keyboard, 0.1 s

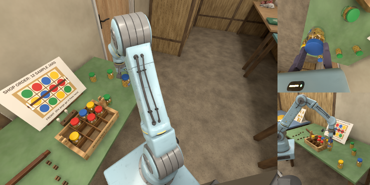R -110 524 605, 0 100 1, -97 1 -25, 46. Base. Camera 752, 0 74 67, 100 0 0

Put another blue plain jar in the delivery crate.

> a16 r6 s18 q1 x10
